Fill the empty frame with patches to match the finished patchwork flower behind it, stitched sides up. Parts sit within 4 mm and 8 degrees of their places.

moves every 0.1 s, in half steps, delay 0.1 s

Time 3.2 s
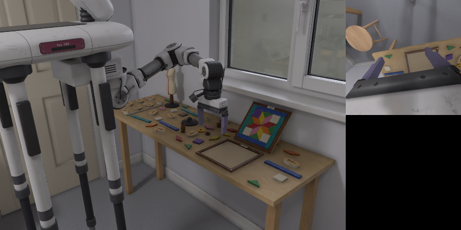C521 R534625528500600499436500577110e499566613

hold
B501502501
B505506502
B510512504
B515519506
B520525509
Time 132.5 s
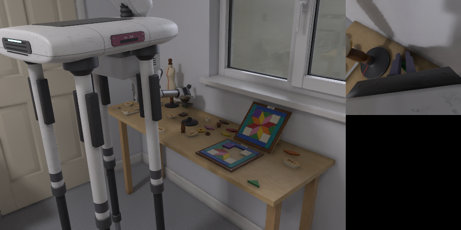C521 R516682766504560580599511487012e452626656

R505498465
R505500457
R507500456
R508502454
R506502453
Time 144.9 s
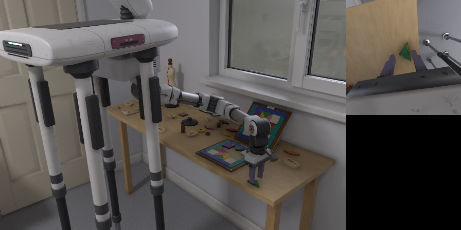C521 R578682521500600500423500436044e545627606

R497516498
R498510499500502500482
hold
hold
hold
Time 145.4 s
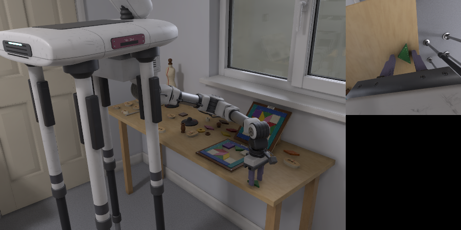C521 R577685521500600500422500437036e544628606

hold
hold
R502498501
R502490501e499502502
R500478503500498500500
R497460508500492500500
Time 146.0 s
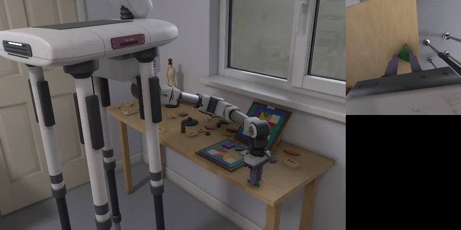C521 R578683521500600500423500437029e544628606

R498448520500484500500
R496454541500464500500
R492470563500444500500
R491484586500424500500e464488575
R488494604500410500500e451492588
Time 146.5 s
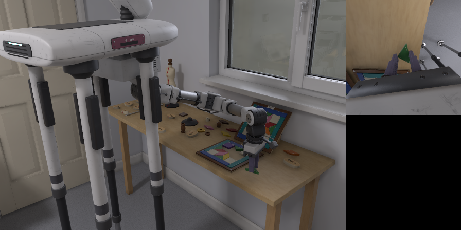C521 R576673533500600500450500413029e540625617

R487498616500400500500e438498591
R486502615500398500500e434494588
R487502613500400500500e430490583
R489504607500404500500
R488514590499420502500
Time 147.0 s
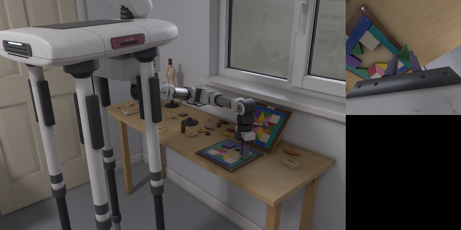C521 R572674561501600500533499406029e523624638

R492524567500440503500
R496526541502464501500
R499520522502480501500
R500512507500492500500
hold
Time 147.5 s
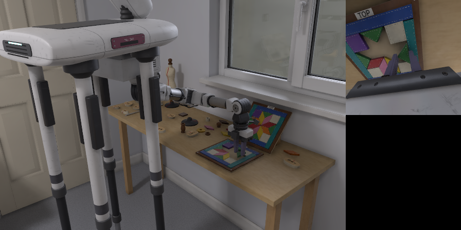C521 R571679572500600500561500421029e514628642

R500500500
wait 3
R500504497500502500500
R500510497
R500516497
R500516500
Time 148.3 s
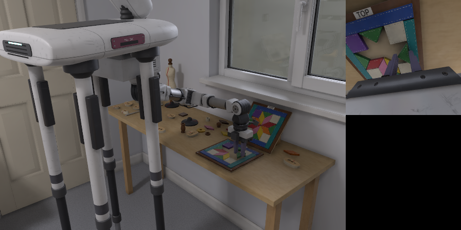C521 R571680571500600500560500420029e514629642

R500512500
R501508498
hold
R502502497
hold
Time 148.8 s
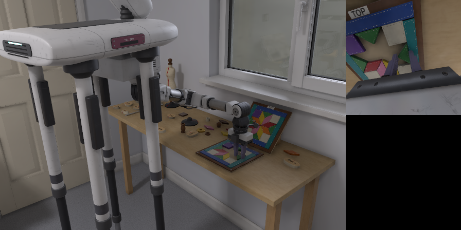C521 R571682571500600500560500420029e514629642

hold
R500500500500500500505
hold
hold
hold
hold
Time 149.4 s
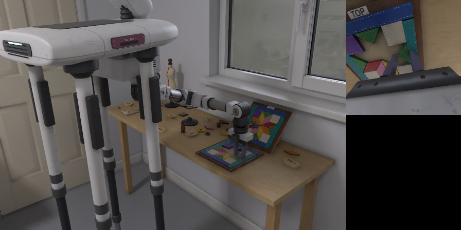C521 R571682571500600500560500420034e515629642

hold
R500492500
R499482502
R493468507
R483464517500500500511
R465470539
R444486559500498500500
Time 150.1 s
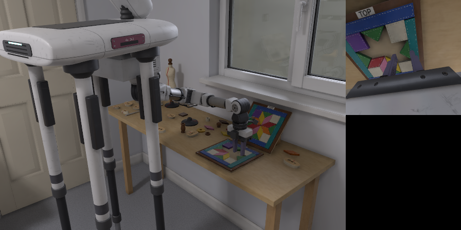C521 R569676573500600500560500420034e511626645

R421496581e398468565
R405500597500498500500e370460570
R398500607e346466563
R395500607500498500500e330480544
R394500609502496501500e322476527
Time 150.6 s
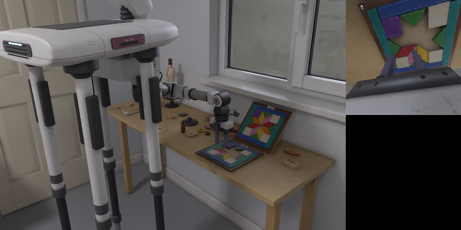C521 R547675595500600500561499421045e477620659

R394500609e318472509
R394500609
R394500609500498503500
R394500609500496503500
R396500610e342466440
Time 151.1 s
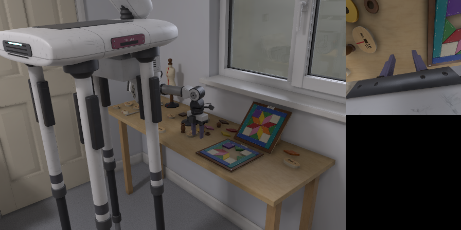C521 R520675622500600500563500423045e432611655

R396500610
R396500610500498500500
R394500609502496501500
R395500607
R397500608502498501500e431478435
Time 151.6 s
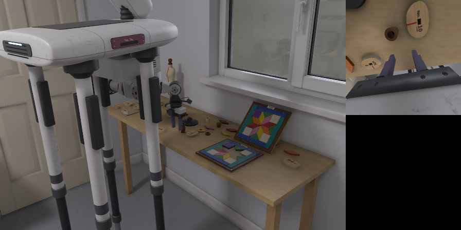C521 R494675649500600500566500425045e402602636

R397502608500498500500e445484442
R398504607499496502500e461490455
R404506601e473496466
R421516584e483506479
R439530562e494510491
